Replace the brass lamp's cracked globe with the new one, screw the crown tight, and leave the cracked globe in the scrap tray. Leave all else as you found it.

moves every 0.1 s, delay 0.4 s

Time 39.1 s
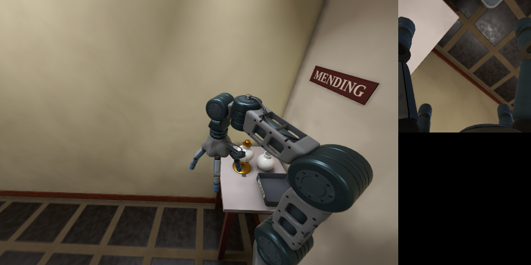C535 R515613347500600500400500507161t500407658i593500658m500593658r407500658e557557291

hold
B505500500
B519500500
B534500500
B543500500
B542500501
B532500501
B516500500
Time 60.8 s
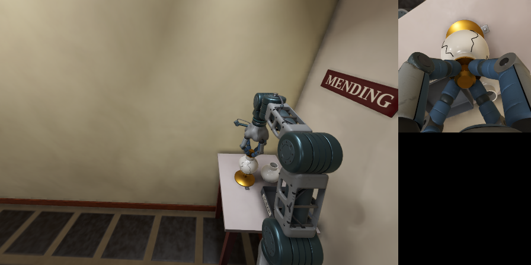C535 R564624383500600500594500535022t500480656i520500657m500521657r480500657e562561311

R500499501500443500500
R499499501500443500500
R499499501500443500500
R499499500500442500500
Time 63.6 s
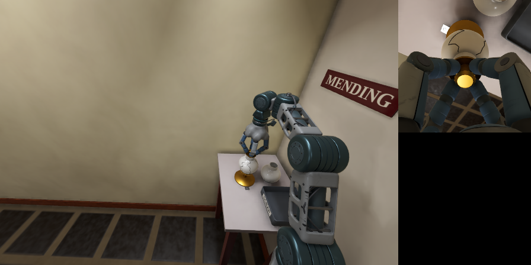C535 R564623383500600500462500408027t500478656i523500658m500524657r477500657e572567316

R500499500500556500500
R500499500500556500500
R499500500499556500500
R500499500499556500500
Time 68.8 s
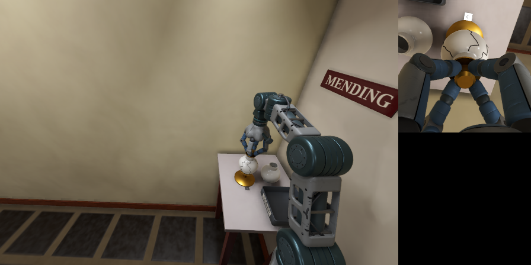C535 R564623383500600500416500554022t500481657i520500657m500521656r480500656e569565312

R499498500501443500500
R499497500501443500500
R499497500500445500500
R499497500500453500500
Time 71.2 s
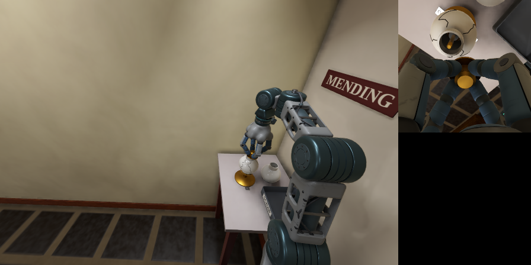C535 R561616371498600501484500401022t500481657i520500657m500521656r480500656e568559302

R493538472499508501500m502474485
R496546483499508500500m502474485
R498551492499509500500m502474485
R499554497500509499500m502474485
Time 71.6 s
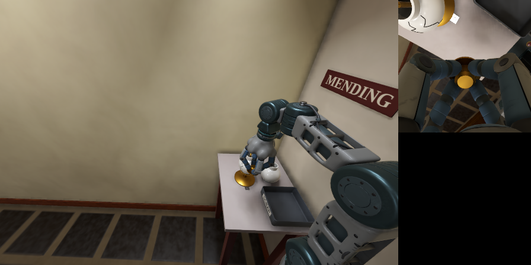C535 R556621350497600501473500404022t500481657i520500657m500521656r480500656e574557280

R500553499500508499500m502474485
R500552500500507499500m502474485
R500548500500505498500m502474485
R500539500500502498500m502474485
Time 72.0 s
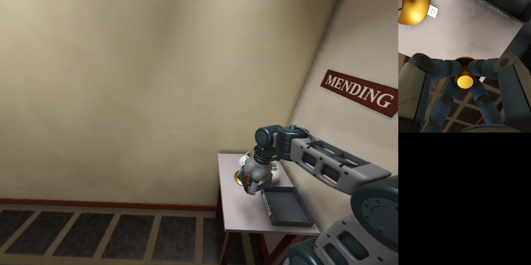C535 R554640342496600500461499408022t500481657i520500657m500521656r480500656e576557275

R499527500500501498500m502474485
R499516501m502474485
R500508500m502474485
R500503500t501518491m502474485
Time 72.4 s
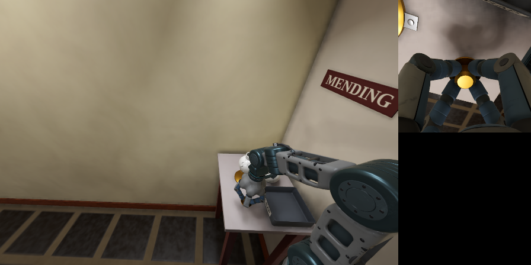C535 R554662342498600500452499412022t500481657i520500657m500521656r480500656e573558284

Rm502474485
Rm502474485
Rm502474485
Rt500515492i474500485m502477487r523500487
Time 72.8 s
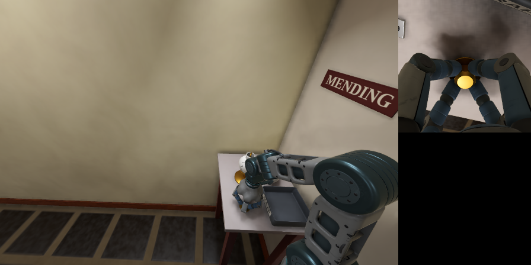C535 R554671342500600500451500413022t500481657i520500657m500521656r480500656e570559290

Rt500506497i489500494m501490495r510500495
Rt500499500i501500500m500501500r499500500
R500501500t500497500i503500500m500503500r497500500
R500499500t500496500i504500500m500505500r496500500
R500495500t500489500i511500500m500511500r489500500
R500489500t500489500
R500477500t500493501m500505501r494500501
R500465500t500496501i505500501m500503501r496500501
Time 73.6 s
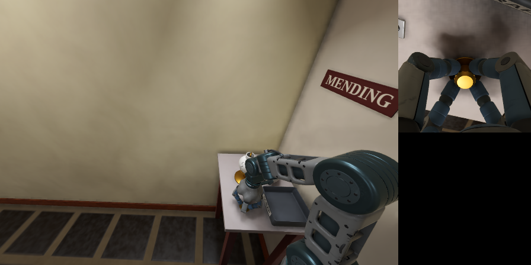C535 R554671342500600500451500413027t500478657i523500657m500524657r477500657e570559290

R500454500t500492500i508500500m500507500r492500500
R500448500t500493500m500507500r493500500
R500446500
R500445500
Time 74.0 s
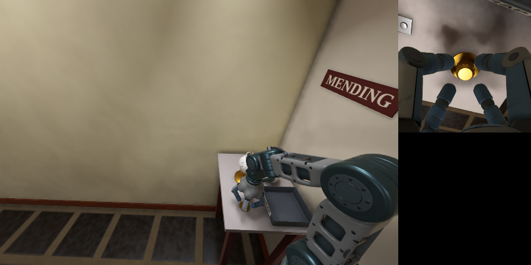C535 R554664342500600500451500413046t500468657i532500657m500533657r468500657e572558286

R501445504
R502447508
R504454518
R506462527
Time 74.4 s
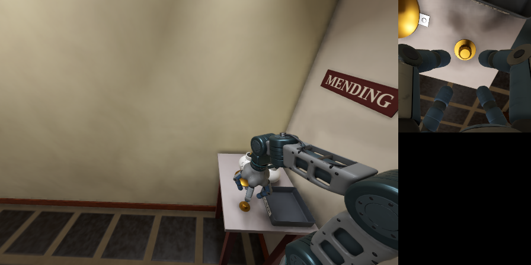C535 R554642342500600501451501413060t500461658i539500657m500539657r461500657e575557276

R509473538
R511483547e492505546
R512492553e495509552
R513499554
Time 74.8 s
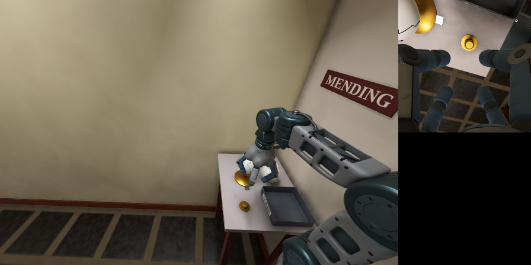C535 R555621347500600501451501413060t500461658i540500657m500540657r461500657e574557276

R512504550
R510507543
R508508530
R505509518
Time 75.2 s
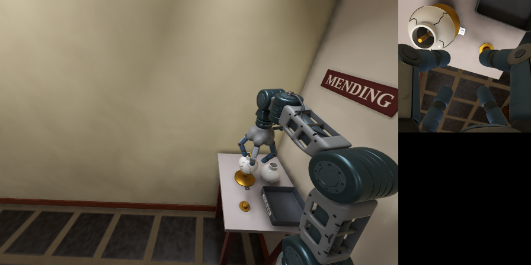C535 R560614366500600500451500413060t500461658i540500657m500540657r461500657e570559293

R502506509
hold
hold
hold
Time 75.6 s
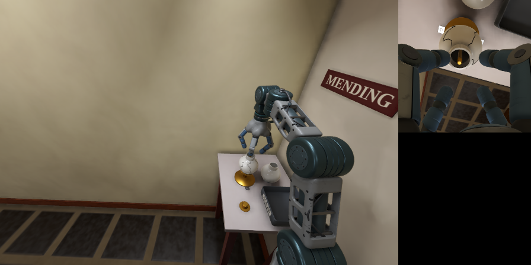C535 R564617381500600499451500413060t500461658i540500657m500540657r461500657e569564310

R500507500t500502500i498500500m500498500r502500500
R500514501t500506498i492500498m500492498r508500498
R500523500t500503499i496500499m500496499r504500499
R500529500t500506498i491500497m500491497r509500497
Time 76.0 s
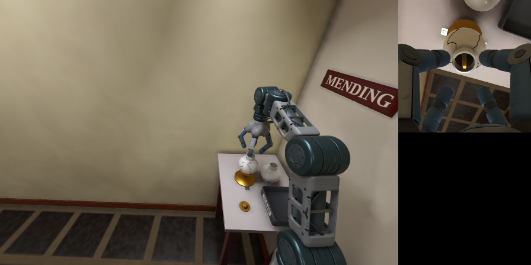C535 R564618383500600500451500413060t500461658i540500657m500540657r461500657e569565312

R500524500t500502501i498500501m500498501r502500501
R500515500t500502501
R500507500t500502501i500500502m500500502r500500502
R500502500t500504501i497500501m500498501r503500501
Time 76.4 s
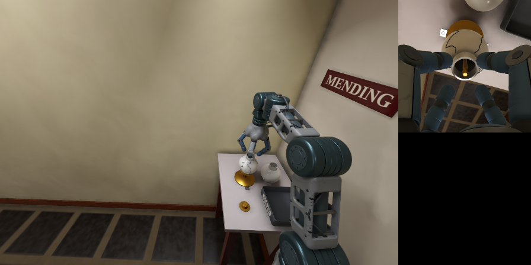C535 R564625383500600500451500413051t500465656i535500656m500535656r466500656e569565312

Rt500504500m500496500r504500500
Rt500501500i498500500m500498500r502500500
Rt500507497i488500496m500488496r512500496
Rt500513494i478500491m500479491r521500491
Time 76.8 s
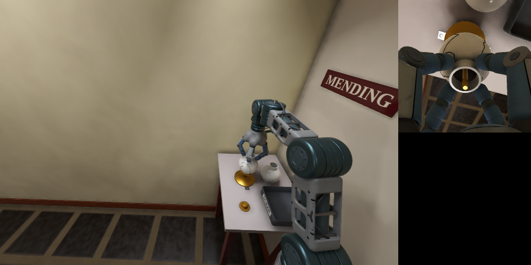C535 R564631383500600500451500413046t500468657i533500657m500533657r468500657e570566311

Rt500516493i475500488m500475488r525500488
Rt500514494m500477489r523500489
Ri477500489
Rt500514494m500477489r523500489
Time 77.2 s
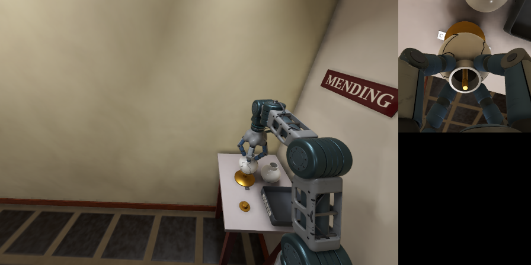C535 R564631383500600500451500413040t500471657i529500657m500529657r471500657e570566311

R500499500i477500488r524500488
R500496500
R500491500
R500481500i476500488m500476488
R500469500
R500458500e488493504
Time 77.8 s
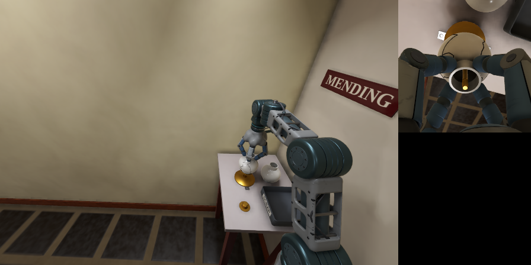C535 R564631383500600500451500413038t500472656i528500657m500529657r472500657e570566311

R500450500t500515494i475500488m500475488r525500488e485494508
R498448500
R500450500
R501460500
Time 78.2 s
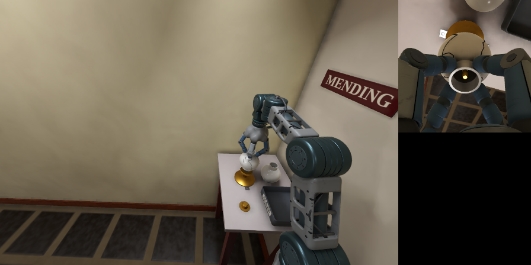C535 R564623383500600500451500413038t500472656i528500657m500529657r472500657e569565311

R500474500
R500486500
hold
hold
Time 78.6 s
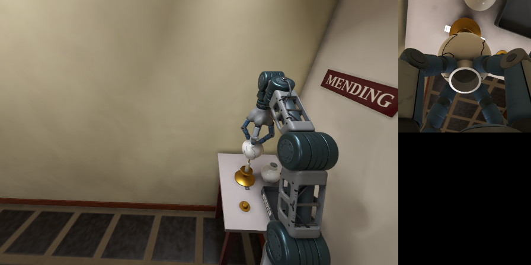C535 R564601383500600501451501413038t500472656i528500657m500529657r472500657e564564316

hold
hold
R504500495500502500500
R509499489500505500500
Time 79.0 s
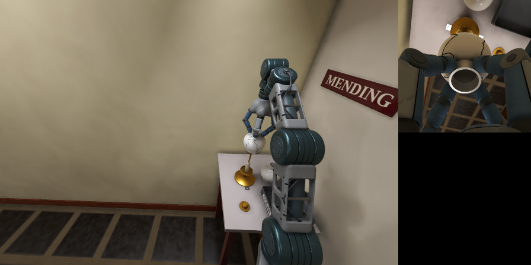C535 R564594383500600500451500413038t500472656i528500657m500529657r472500657e562566321

R517498479500509500500
R524499471500512501500
R530503464500514501500
R533508460500515500500
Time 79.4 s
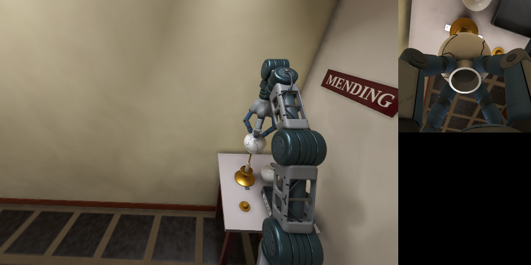C535 R565594382500600500450500414038t500472656i528500657m500529657r472500657e563565320

R531517461500515500500
R529525464500515500500
R529530466499515500500
R528532467499515500500
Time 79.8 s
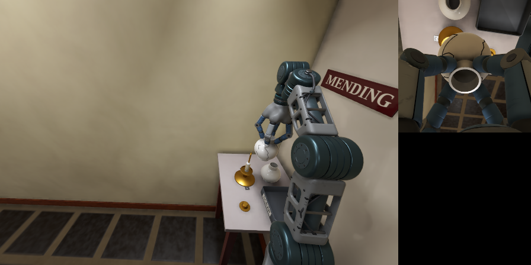C535 R576595369500600500435500424038t500472656i528500657m500529657r472500657e568561307

R526534468500515500500t500514494i476499488m500476488r525499487
R524537470500515500500
R519542476500513500500e498500479
R515547482500511500500
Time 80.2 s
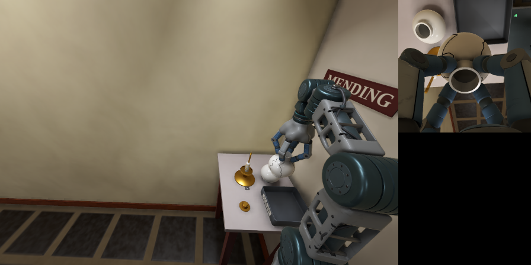C535 R588606354500600500420500440038t500472656i528500657m500529657r472500657e573557287

R508550490500507500500
R504550495
R501543498
R500533499
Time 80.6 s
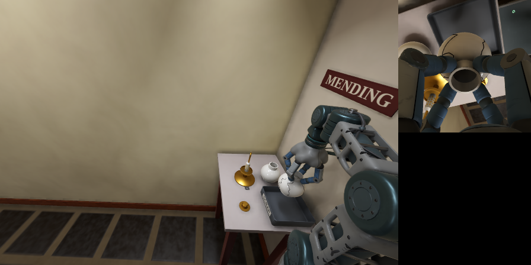C535 R597623343500600500409500458038t500472656i528500657m500529657r472500657e573557275

R500521500
R500511500
R499504500
R499502500
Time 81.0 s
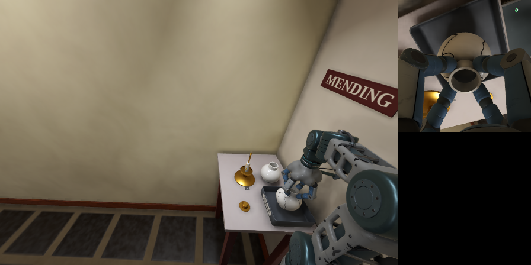C535 R599643340499600500408499462038t500472656i528500657m500529657r472500657e575557275

hold
Ri475499488m500475488r525499487
hold
Rt500507498i487499495m500487495r513499495
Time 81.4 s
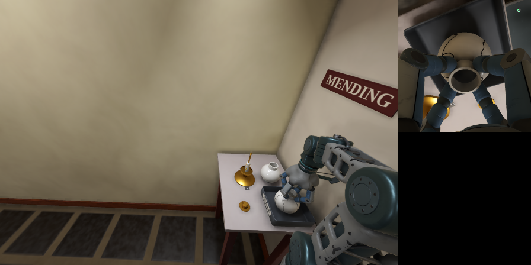C535 R599647341500600500408500462037t500472656i528500657m500528656r472500657e575557277

R500501500t500501500i501500500m500501500r500500501
Rt500498500i502500500m500502500r498500500
R500500500t500496500i504500500m500504500r496500500
R499497500t500491500i508500500m500508500r490500499
R499491500t500489500i510500500m500510500r489500500
R500482501t500493500i507500500m500507500r493500500
R500473503t500497501m500503501
R500473510
R499481520
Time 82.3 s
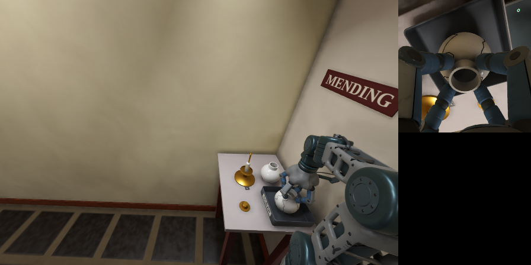C535 R599646340500600500408500462051t500465657i535500657m500535657r465500657e575557277

R499490533
R498497544
R498500552
R497501555i500500501
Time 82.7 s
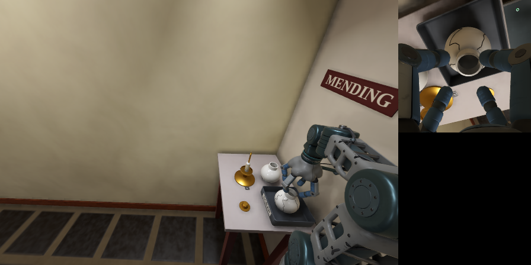C535 R599636344500600501408500462061t500460658i540500657m500540658r461500657e574557276

R498502552
R498506546
R499508536
R499508523
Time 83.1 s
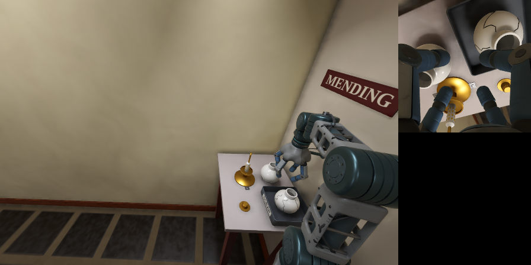C535 R599634362499600500408499462061t500460658i540500657m500540658r461500657e576558292

R500506511
R500503504
hold
hold
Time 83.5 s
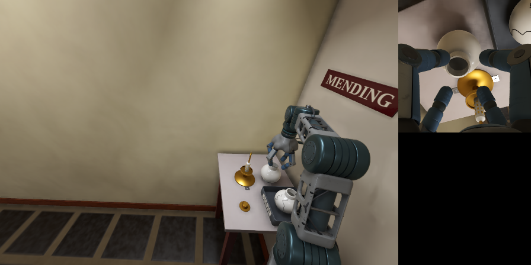C535 R598637380499600499408499462061t500460658i540500658m500540658r461500657e577564310

R500504500t500501499i498500499m500498499
R500509500t500504499i493500498m500493498r505500499
R500516500t500501500i499500500m500499500r500500501
R500520500t500504500i494500499m500494499r506500499
R500518500i497500501m500497501r503500501
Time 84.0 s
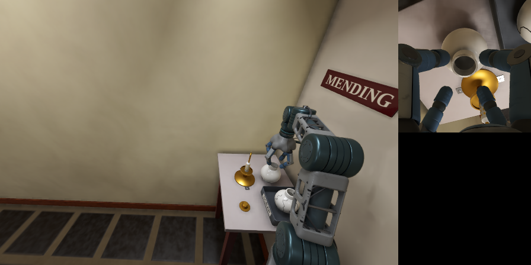C535 R598638382500600500408500462061t500460658i540500658m500540658r461500657e577565313

R500512500t500506500i496500500r506500500
R500505500i496500501m500497501
Rt500504500i496500500m500496500r504500500
R500500500t500504500i496500500m500495500r504500500
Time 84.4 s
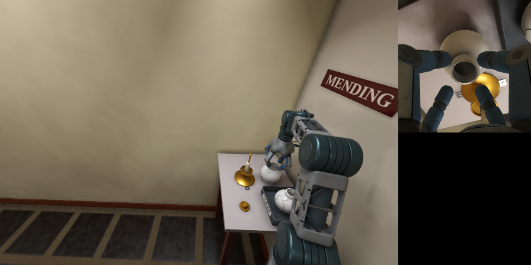C535 R598644382500600500408500462055t500463657i536500657m500536657r463500657e578565314

Rt500505498i491500497m500491497r509500497
Rt500512495i482500492m500481492r518500492
Rt500517492i474500487m500474487r526500487
hold
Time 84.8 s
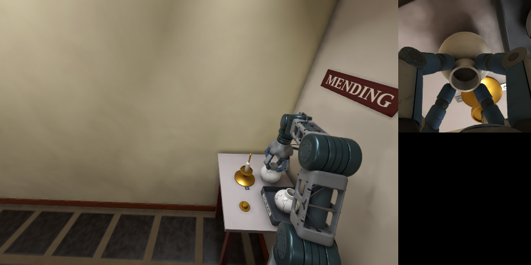C535 R598647382500600500408500462044t500468657i531500658m500532658r468500657e578566314

hold
R500499500t500515494
R500497500
R500493500
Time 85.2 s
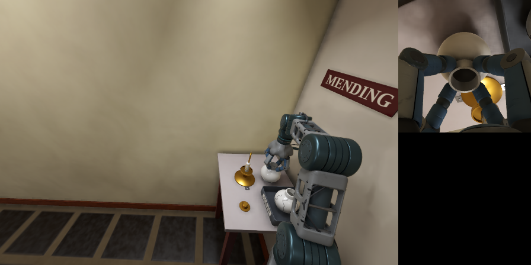C535 R598647382500600500408500462037t500472656i528500656m500528657r472500656e578566314

R500487500
R499475500
R498463500
R495454500
R494450500
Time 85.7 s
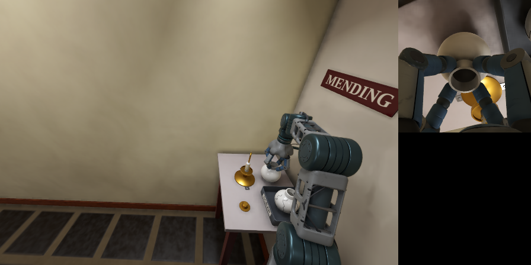C535 R598646382500600500408500462037t500472656i528500656m500528657r472500656e578566314

R491448501e489499506
R490448501e487500510
R488448501e490502513
R488449500500500500500e494505515
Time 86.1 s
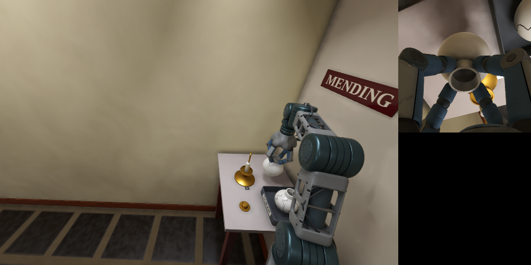C535 R597632382500600501408500462037t500472656i528500656m500528657r472500656e577564312

R483455498501500499500e491504512
R473462498502500499500
R462474499
R456485501
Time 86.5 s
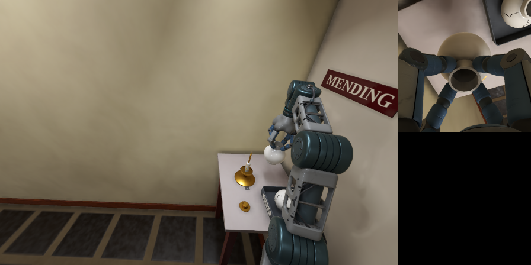C535 R593609382500600501408500462037t500472656i528500656m500528657r472500656e572564315

R455495504498500501500
R460501505497500501500
R472505503
R484507502
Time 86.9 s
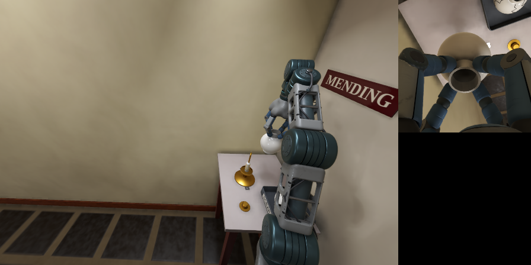C535 R582593382501600503408502462037t500472656i528500656m500528657r472500656e567565319

R494504500
hold
R500500500
R500500500
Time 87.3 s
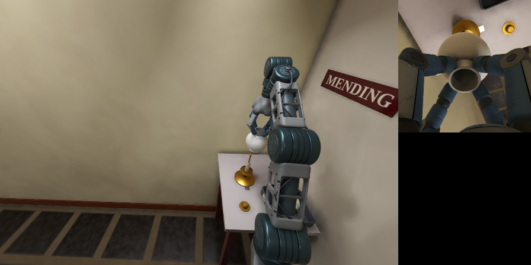C535 R566593383500600500407501462037t500472656i528500656m500528657r472500656e559564321

hold
R500503500
R500508500
R500517500
R500528501
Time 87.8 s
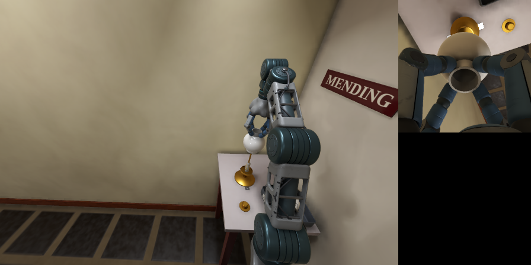C535 R564594383500600500408500462037t500472656i528500656m500528657r472500656e558564320

R500538500
R500545500e499494484
R500547498502500500500e501494482
R499545496505500500500e505494478
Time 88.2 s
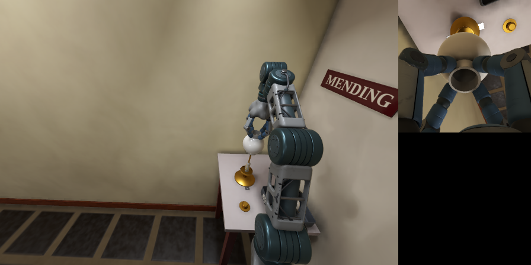C535 R564598383500600500407500462037t500472656i528500656m500528657r472500656e559563318

R500536494506500500500
R500525495505500500500
R499516498503500500500
R500510499
